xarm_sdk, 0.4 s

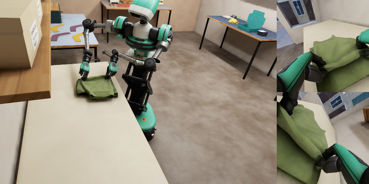R 492 -325 876, 34 -21 -92, 77 62 14, 0, tips 26 46 122, 21 62 126, 5 48 121, -10 43 56, -22 42 51. L 373 -174 874, 27 -32 -91, -80 -60 -3, 2, tips 18 -41 123, 26 -58 126, 6 -58 125, -10 -43 56, -22 -41 51. Base. Camera 1709 512 1748, -80 -23 -56, -34 94 9
right.set_servo_cartesian([492.3, -325.4, 876.3, 171.0, 21.8, 125.2])
right.set_gripper_position(0)
right.move_thumb(25.9, 45.7, 121.6)
right.move_index(21.1, 61.7, 126.3)
right.move_middle(4.9, 47.6, 120.8)
right.move_ring(-9.7, 43.0, 55.8)
right.move_little(-22.0, 41.8, 51.0)
left.set_servo_cartesian([372.6, -174.0, 874.1, -178.3, -24.7, -53.7])
left.set_gripper_position(15)
left.move_thumb(18.3, -41.3, 122.8)
left.move_index(25.9, -58.1, 126.0)
left.move_middle(6.4, -57.9, 125.2)
left.move_ring(-10.0, -42.6, 55.7)
left.move_little(-21.7, -41.4, 50.8)
base.move(0.0, 0.0, 0.0)

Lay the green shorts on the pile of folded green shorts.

right.set_servo_cartesian([489.6, -326.1, 875.3, 171.4, 21.7, 125.1])
right.move_thumb(22.2, 80.0, 99.2)
right.move_index(19.4, 34.7, 114.0)
right.move_middle(4.7, 37.9, 113.5)
right.move_ring(-9.8, 43.2, 55.6)
right.move_little(-21.6, 41.7, 51.2)
left.set_servo_cartesian([368.4, -174.3, 872.2, -178.8, -24.4, -53.6])
left.set_gripper_position(0)
left.move_thumb(21.6, -79.9, 98.8)
left.move_index(18.8, -33.9, 114.4)
left.move_middle(5.0, -37.1, 113.6)
left.move_ring(-10.2, -42.9, 55.4)
left.move_little(-21.2, -41.4, 50.8)
base.move(0.0, 0.1, 0.0)
